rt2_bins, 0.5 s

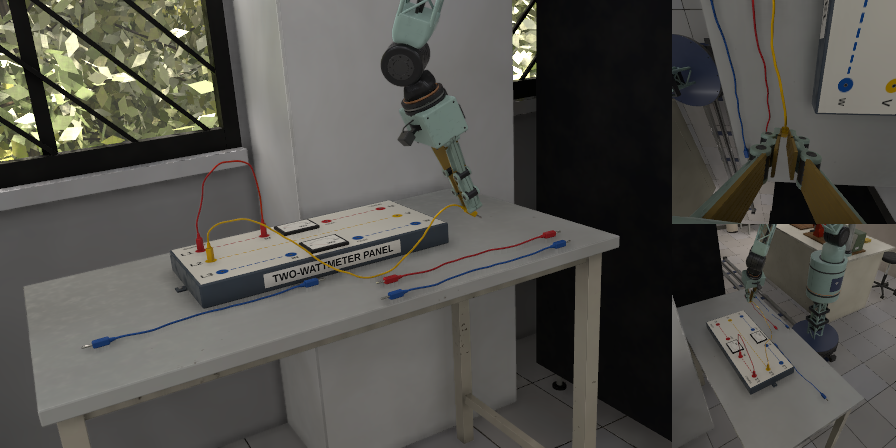R 49 -727 112, -39 4 -92, -13 -99 1, 11. Camera 895 408 521, -40 -87 -30, -89 44 -9

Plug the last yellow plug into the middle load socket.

0 140 84 141 119 58 127 255
